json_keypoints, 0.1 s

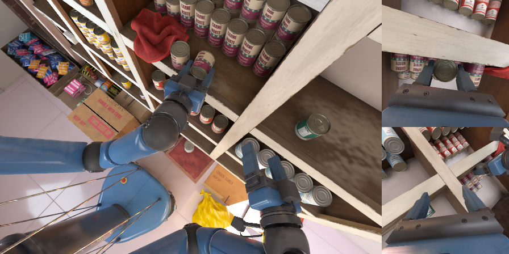R 534 -351 1282, 73 53 -43, -32 83 46, 80. L 633 -95 1278, 94 23 -26, -23 97 0, 53. Camera 382 -252 1698, 24 17 -95, 62 -79 1
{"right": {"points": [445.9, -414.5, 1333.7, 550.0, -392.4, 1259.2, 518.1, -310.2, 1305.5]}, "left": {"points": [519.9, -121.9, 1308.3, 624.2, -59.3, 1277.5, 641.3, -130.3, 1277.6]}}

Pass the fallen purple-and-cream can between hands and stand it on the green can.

{"right": {"points": [446.2, -413.2, 1333.6, 549.7, -389.7, 1258.6, 517.3, -308.1, 1305.7]}, "left": {"points": [514.0, -122.0, 1309.3, 620.4, -65.8, 1279.1, 634.4, -127.2, 1279.6]}}
